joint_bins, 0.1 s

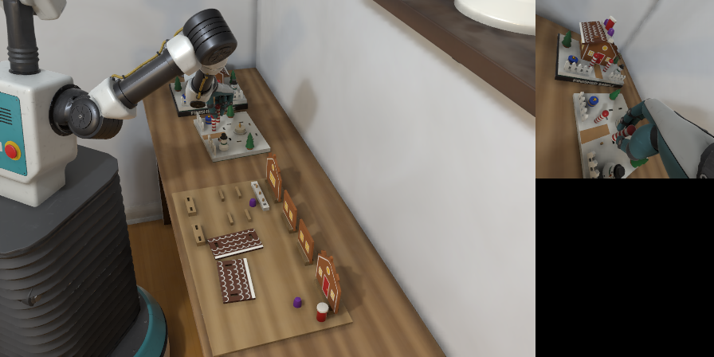R joints -20 136 131 29 -33 112, 519 -266 120, 5 -4 -100, 100 -4 5, 6, tips 15 37 123, 24 58 125, 7 59 125, -10 43 56, -22 42 51. Torso joints 185. Base. Camera -758 -945 955, 74 29 -60, 39 -92 3

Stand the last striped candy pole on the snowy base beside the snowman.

120 128 125 117 127 137 0 128 128 128 128 128 128 128 128 128 128 128 128 128 128 128 128 128 128 128
